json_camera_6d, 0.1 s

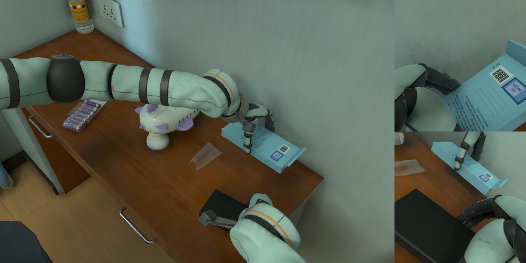R 89 170 664, -22 55 80, 51 -63 58, 60, tips 13 4 104, 20 77 105, 6 76 105. L 142 18 800, 20 79 59, -69 54 -49, 69, tips 12 1 105, 18 -81 107, 4 -80 105. Base. Camera 678, -1 -68 -73
{"right": {"position": [0.089, 0.170, 0.664], "rotation": [-0.828, -0.542, 0.143, 0.515, -0.634, 0.577], "gripper": 0.060, "thumb": [0.013, 0.004, 0.104], "index": [0.020, 0.077, 0.105], "middle": [0.006, 0.076, 0.105]}, "left": {"position": [0.142, 0.018, 0.800], "rotation": [0.698, 0.308, -0.646, -0.689, 0.537, -0.487], "gripper": 0.069, "thumb": [0.012, 0.001, 0.105], "index": [0.018, -0.081, 0.107], "middle": [0.004, -0.080, 0.105]}, "base": [0.000, 0.000, 0.000]}

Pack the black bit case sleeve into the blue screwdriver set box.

{"right": {"position": [0.091, 0.171, 0.663], "rotation": [-0.828, -0.542, 0.145, 0.515, -0.634, 0.577], "gripper": 0.045, "thumb": [0.014, 0.018, 0.104], "index": [0.020, 0.072, 0.106], "middle": [0.005, 0.068, 0.104]}, "left": {"position": [0.142, 0.018, 0.800], "rotation": [0.698, 0.307, -0.647, -0.689, 0.536, -0.488], "gripper": 0.054, "thumb": [0.012, -0.011, 0.106], "index": [0.018, -0.077, 0.108], "middle": [0.003, -0.071, 0.105]}, "base": [0.000, 0.000, 0.000]}
